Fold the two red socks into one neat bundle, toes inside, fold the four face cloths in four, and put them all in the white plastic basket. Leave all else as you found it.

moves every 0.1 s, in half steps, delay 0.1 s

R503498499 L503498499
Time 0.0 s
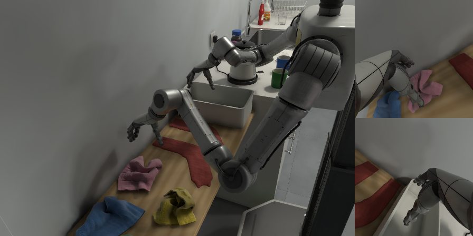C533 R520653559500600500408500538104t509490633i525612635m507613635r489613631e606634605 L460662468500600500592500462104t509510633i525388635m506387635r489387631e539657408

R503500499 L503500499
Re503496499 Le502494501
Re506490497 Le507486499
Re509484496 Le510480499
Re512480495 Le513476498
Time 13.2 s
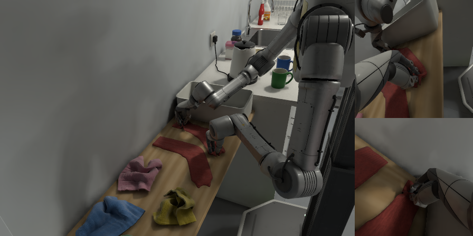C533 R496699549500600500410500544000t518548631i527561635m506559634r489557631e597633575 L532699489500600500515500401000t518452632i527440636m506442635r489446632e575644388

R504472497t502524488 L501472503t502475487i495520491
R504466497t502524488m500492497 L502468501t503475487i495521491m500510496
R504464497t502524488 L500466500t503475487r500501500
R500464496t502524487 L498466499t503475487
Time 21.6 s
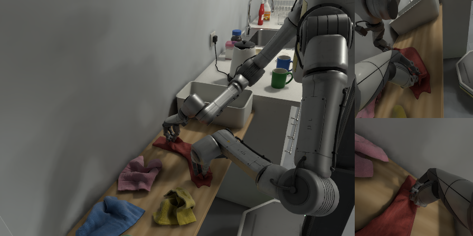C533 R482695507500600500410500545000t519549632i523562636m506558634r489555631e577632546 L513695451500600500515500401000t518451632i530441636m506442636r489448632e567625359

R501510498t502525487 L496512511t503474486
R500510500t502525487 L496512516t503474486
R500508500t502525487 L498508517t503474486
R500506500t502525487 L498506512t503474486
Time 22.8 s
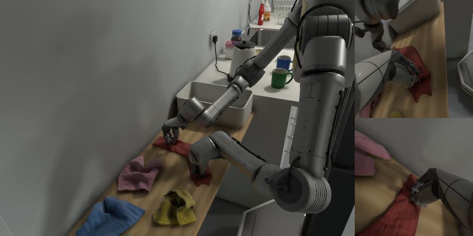C533 R481698507500600500410500545000t519549632i523562636m506558634r489555631e577632545 L512698454500600500515500401000t518451632i530441636m506442636r489448632e566627363

Rt502525487 Lt503474486
Rt502525487 Lt503474486
R504502502t502525487 L502500501t503474486
R504506502t502525487 L502504501t503474486
R504506502t502525487 L502504501t503474486
R503504504t502525487 L502502501t503474486
Rt502525487 Lt503474486
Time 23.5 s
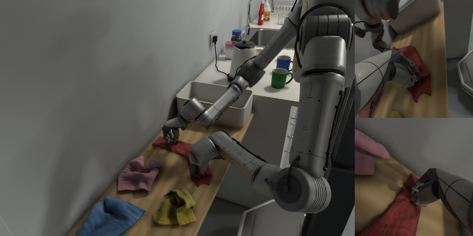C533 R481699507500600500410500544000t519549632i523562636m506558634r489555631e577632544 L512699454500600500515500401000t519451632i530441636m506442636r489448632e566628363

Rt502525487 L503502499t503474486
R503502504t502519491i499482493m500494497r500501500 Lt502480490i492517493m500509496r500499500
R502502505t500506498i500491497m500498499r500504500 L501500498t500493497i494509496m500504497r500496500
R499502506t498492502i500499499m500504501r500508500 L502500496t498508502i496500499m500497500r500489501
Rt498491503i499499500m500503501r500505500 L503500495t499507502i497501499m500499500r500494500
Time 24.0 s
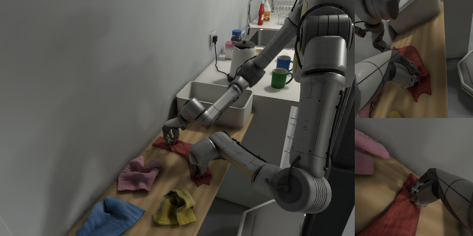C533 R481699508500600500410500544000t518549632i525561636m506558634r489557631e577632545 L512699454500600500515500401000t518451632i527440636m506442635r489446631e566627363

R498502504t498487503i500503500m500507501r500506500 L503500495t498511503i497498499m500496500r500493500
R497500505i500502500m500505501r500502500 L501500494i498499499r500499499
R496500507t498488501i500507500m501509502r500505500 L503500495t498510501i499495500m501493500r500495500
R494502506t499492501i500504500m501505502r500501500 L504500493t499505500i500498500m501496500r500499500
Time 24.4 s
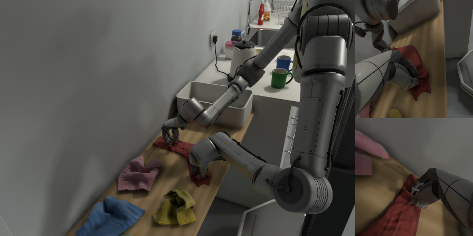C533 R480699508500600500410500544009t516538634i525562635m506563635r489563631e576632545 L512699453500600500515500401006t517461635i524439635m506439635r489439631e566627362

R495500504t498491500i500507500m501508501r500504500 L504500493t499507500i500495500m501494500r500496500
R495500504r500502500 L504500493r500498500
R494502506t499491500i500509500m500509500r500505500 L505500491t499507499i500493499m500493500r500495500
R492500507 L505500491t499504499r500497500
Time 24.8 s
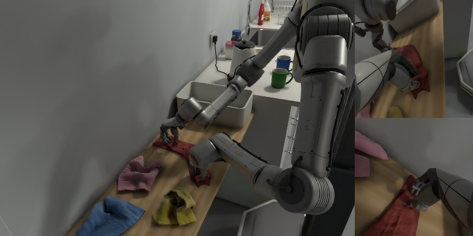C533 R479699509500600500410500545022t515530634i524568635m507569635r489567631e575631544 L512699451500600500515500401019t515468635i524433635m507433635r489435631e567626361

R492500507t499491499i500510500m499510500r500506500 L503500490t499504499i500492500m499492500r500494500
R492500507t498489499i500512500m499512500r500508500 L503498490t499503500i500491500m499491500r500492500
R494500506t498487499i500514500m499514500r500510500 Lt499505500i500488500m499488500r500490500
Rt498488500i500513500m500513500r500509500 Lt499507500i500487500m499487500r500490500
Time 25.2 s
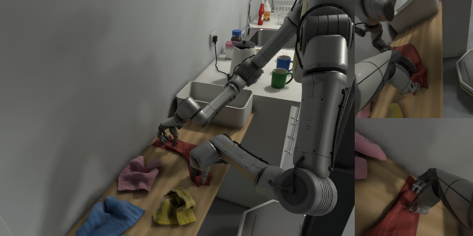C533 R477699510500600500410500544039t514523633i524578635m506578635r489573631e574630544 L512699449500600500515500401032t515473634i524425635m506425635r489429631e567625360

Li500489500m500489500
Rt500505500i500499500m500502500r499500500
Rt502521498i500488500m500493500r500498500 Li501498500m500498500
Rt503533494i499480498m500489499 Li501501501m500501501
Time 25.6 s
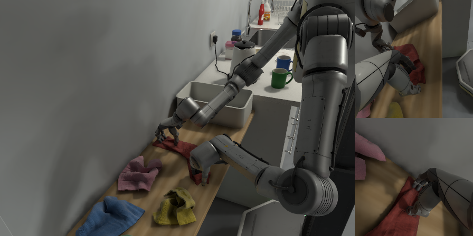C533 R476699510500600500410500545055t513516633i524588635m506587634r488581631e574630544 L512699449500600500515500401052t514479634i524411634m506411634r489419631e567625359

Rt503534491i499480497m500488499 Li501503501m500503501
Rt501521494m500490499r500497500 Li500504501m501504501
Rt499503500i500496500m500494500r500494500 Li500505500m501504500
Rt497492504i500501501m500497501r500492500 L503500499i500505500m501504500
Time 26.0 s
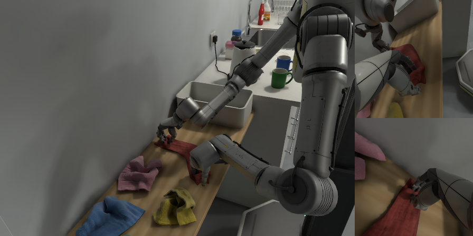C533 R476699510500600500410500545006t519549627i524568632m506574633r489578631e574630544 L512699449500600500515500401049t514480634i525414635m506414635r489419631e567625359

Rt497490504i501502501r500493500 Li500504500m500504500
Rt497491504i501502502r500495500 Li500504500m500504500
Rt498494503i501502502
Rt499495502i500502501m500500501r500498500
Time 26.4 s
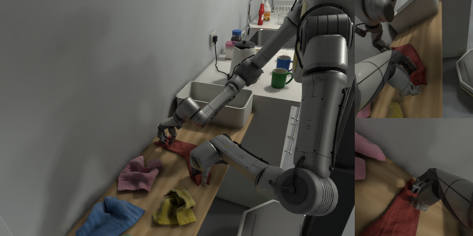C533 R476699510500600500410500545016t517539631i524570634m506572634r489570631e574630544 L512699449500600500515500401045t514480634i525418635m507418635r489419631e567624359

Ri500501500m500499501r500498500
Rr500498500
Rt499497501 Li499501500
hold
Rt499497501
Lm499500501
hold
R504492502 L502492501i501500500
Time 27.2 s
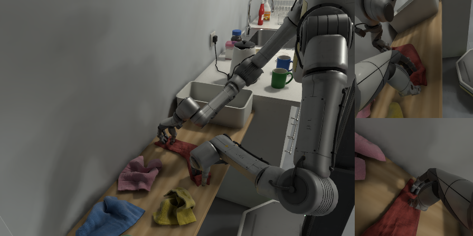C533 R476699510500600500410500544021t516535634i525571635m506571635r489567631e574630544 L512699449500600500515500401044t514480634i524420635m506419636r489419631e567624359

R504484502e494496511 L502486501
R502472501r500499500 L502476501i500499500
R502464501 L504470502m501500499
R504460500t499497500r500505500 L504468500
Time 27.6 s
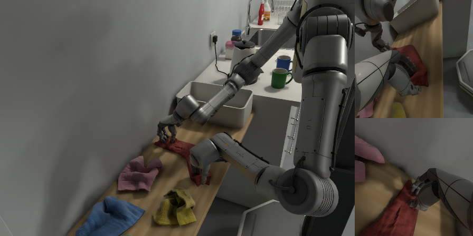C533 R476694510500600500410500545022t516533634i525571635m506571635r489567631e574630546 L512695449500600500515500401044t514480634i525419635m506419636r489419631e567623358

R506460501t499493500i500504500m500504500r500509500 L503470499
R511462506t498490500i500507500m500507500r500511500 L503472499m500499500
R515464510t498490500i500509500m500509500r500511500 L504474497
R520466518 L503476495e502492492
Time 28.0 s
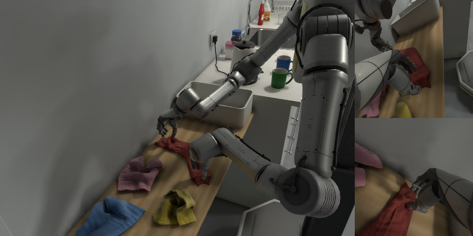C533 R478687511500600500410500545038t514524634i525578635m506578635r489578631e575630550 L513689448500600500515500401044t514480634i525419635m507419635r489419631e566621356

R524468522 L505480491
R531472526r500501500 L506482489
R536474531e521504541 L504482489
R537478532e523504542 L504486489
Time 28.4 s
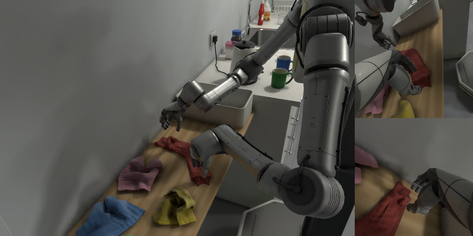C533 R484681516500600500410500544045t514520634i525581635m506581635r489582631e579631557 L513685446500600500515500401045t514480634i525419635m507419635r489419631e567619353

R535484533e524504536 L504492489
R530488528 L503494490
R523492520 L502496492
R515496510
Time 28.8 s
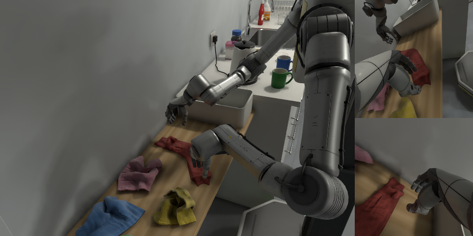C533 R490678522500600500410500544045t514520634i525581635m506581635r489582631e584632563 L513684444500600500515500401045t514480634i525419635m507419635r489419631e567617352

L503500499
hold
hold
R499500497
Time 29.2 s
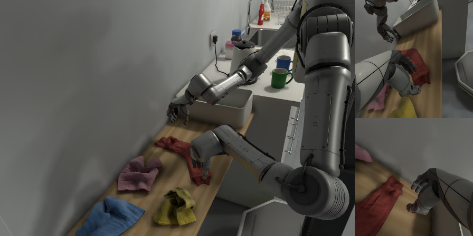C533 R490678522500600500410500544045t514520634i525581635m506581635r489582631e585632564 L513685443500600500515500401045t514480634i525419635m507419635r489419631e567617351

R495502493499502502500t500498500i500502500m500502500r500502500 L503500504t500499500i500502500m500502500r500502500
R490504485499504502500t499495499i500505500m500506500r500505500 L503504506t500497500m500501500
R486508481501504503500t500499500i500501500m500502500r500501500 L502506508t501491499i500505499m500503499r500504500
R485512478502504501500t499497500i500503500m500503500r500503500 L500508509t500498500i500502500m500502500
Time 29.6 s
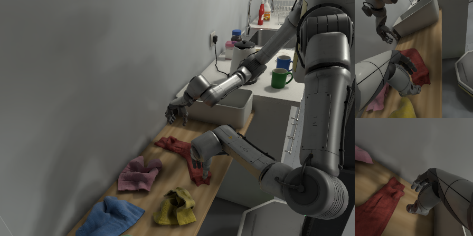C533 R488679519499600500411499546052t513517634i525584635m506585635r489585631e583632560 L513685444500600500515500401039t514477634i525421635m507420635r489421631e567618352

R486516479501506503500 L500510509t500499500m500501500
R486516481t499495500i500506500m500505500r500505500 L501512507t500490498i500506499m500503499
R487518482501504503500t499492500i500508500m500508500r500508500 L502512508t500501500i500501500m500501500
R490518485t499492500i500508500m500508500r500508500 L502512508t500498500i500502500
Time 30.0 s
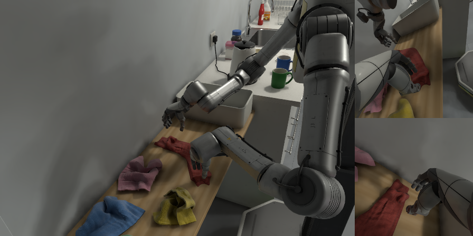C533 R484683515498600501413498549060t512513634i525589635m506589635r489590631e580632554 L513688446501600500515500401029t515470633i525426635m507423634r489423631e567620354

R492520486500502500500r500505500 L501512507501500503500t500493499i500504499m500503500
R493520492499502502500 L499512506t499502501i500499501m500499501
R495522493499502502500e491496488 L502514505i500498501m500501501
R496524495 L502514505
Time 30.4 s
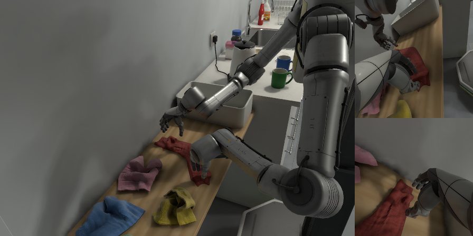C533 R482688512498600501414498551071t512508634i525594635m506594635r489595631e578632550 L512691447500600500515500401031t515472634i525425636m507423636r489423631e568621356

R496526495500502500500 L502514505m500501500
R499526497 L502514505
R499524497 L502514505
R501518498 L503510504
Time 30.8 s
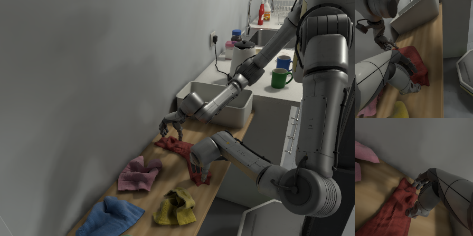C533 R481694512498600501414498551071t512508634i525594635m506594635r489595631e577632547 L512695448500600500515501401034t514474634i525424636m507424636r489423631e568623358

R502514501 L502508501
hold
hold
hold
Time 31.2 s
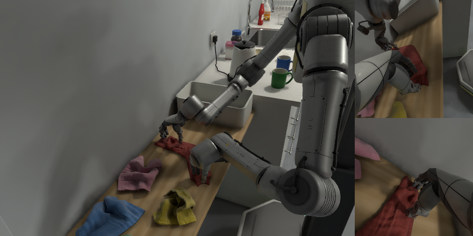C533 R481696512498600501414498551071t512508634i525594635m506594635r489595631e578632546 L512696448500600500515500401034t514474634i525424636m507424636r489423631e568624358

R502500501
R502504501
R503506499
R503508499
R503508499
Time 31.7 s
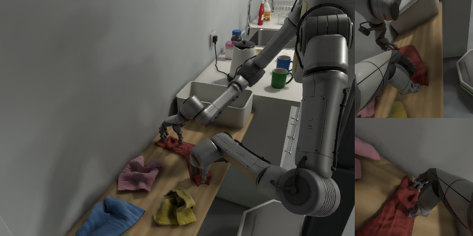C533 R481697511498600501414498551071t512508634i525594635m506594635r489595631e578632546 L512696448500600500515500401034t514474634i525424636m507424636r489423631e568624358

R504508502501500503500
R504506502
R502504501
R503502499500500500500
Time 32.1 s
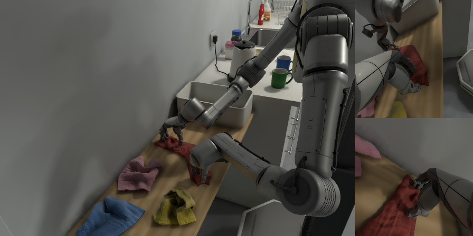C533 R481699511497600501414497551071t512507634i525594635m506594635r489595631e578633545 L512696448500600500515500401034t514474634i525424636m507424636r489423631e568623358

hold
hold
hold
R502502501500500500500
R502502501499500497500
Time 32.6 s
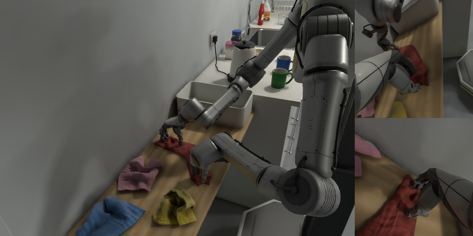C533 R481699511498600501414497551071t512508634i525594635m506594635r489595631e578633545 L512696448500600500515500401034t514474634i525424636m507424636r489423631e568624358

R502502501497500496500
R502502501497500496500t500499499i500501500m500501500r500502500
R501500503498498499500t500498499i500502500m500502500
R499502502500494500500t500498500i500502501
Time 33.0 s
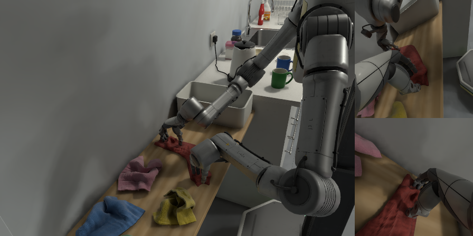C533 R481699511500600500414500551071t512507634i525595635m506595635r489595631e577632545 L512696448500600500515500401034t514474634i525424636m507424636r489423631e568624358

R497502501500492500500t499496500i500504500m501505500r500503500
R496500500500490500500t500499501i501502501m501502501r500501500
R496502500500490500500t499496500i501505500m501505500r500503500
R497502501500490500500t500498500i501503500m500503500r500501500
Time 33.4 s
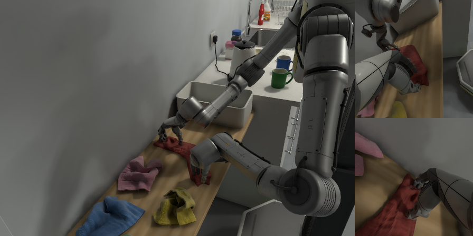C533 R479699511500600500411500546078t511504634i525598636m507598635r489598631e576631546 L512696448500600500515500401034t514474634i525424636m507424636r489423631e568624358

R497502501498492499500t499494500i500506500m500506500r500505500
R497500501498492499500t499496500r500503500
R497500501500490500500t499493499i500507499m500508500r500505500
R496502500500490500500m500506500
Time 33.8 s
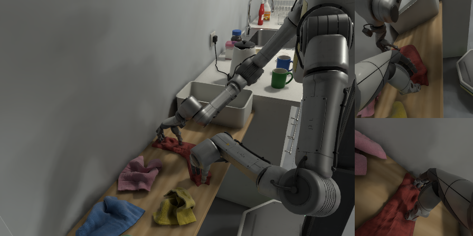C533 R478699511500600500408500540088t510499634i525603636m507603635r489602632e576631547 L512696448499600500515500401034t514474634i525424636m507424636r489423631e568624358

R496502500500492500500t499493499i500507499m500507500r500505500
R496500500498492499500t499495500r500503500
R497500501498490499500t499494500i500506500m500507500r500504500
R497500501500490500500e489490508
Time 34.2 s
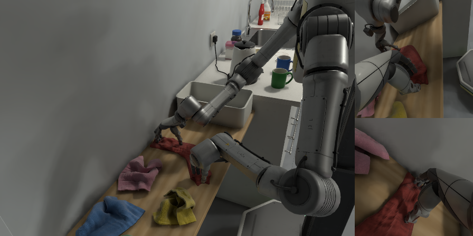C533 R477699510500600500406500534102t509492633i525610635m507610635r489607632e575630548 L512696448499600500515501401034t514474634i525424636m507424636r489423631e568624358

hold
Rt500502501i500499501
Rt500510502i500493502m500497500r500497500
R502500501t500518504i500488503m500494501
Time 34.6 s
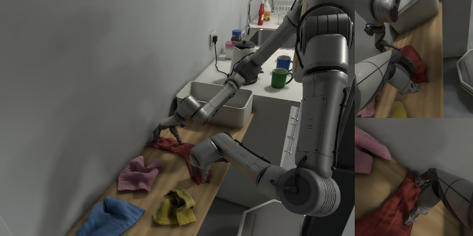C533 R476699510500600500405499531104t509490633i525613635m506613635r489609632e574629549 L512696448500600500515500401034t514474634i525424636m507424636r489423631e568623358

Rt500528504i499484503m500491501
Rt500531502i499485502m500491501
Rt499524500
Rt498511499i500498500m500498500r500499500
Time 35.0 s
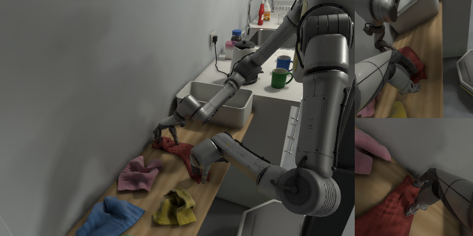C533 R476699510499600500405499531065t513516638i524592639m506603636r489606632e574629549 L512696448499600500515500401034t514474634i525424636m507424636r489423631e568623358

Rt497499498i501505498m500501499r500498500
Rt496490499i501508498m500502500r500497500
Rt496487498i501509497m500503499
Rt497488499m500501500r500496500
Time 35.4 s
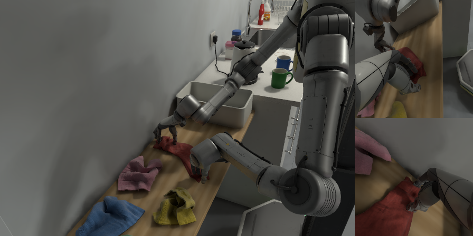C533 R476699510499600500405499531065t513517636i524594638m506603636r489604632e574629549 L512696448500600500515500401034t514474634i525424636m507424636r489423631e568623358

Rt498489498i500505498
Rt498493499m500499500r500496500
Rt499494499i500502499
Rm500498500r500497500
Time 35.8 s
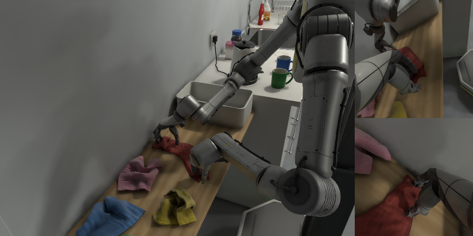C533 R476699510500600500405500531080t511506635i524599636m506604636r489599632e574629549 L512696448500600500515500401034t514474634i525424636m507424636r489423631e568623358

hold
Rm500499500
hold
Rt500498499
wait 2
R504494500i501500500m500498500r500498500
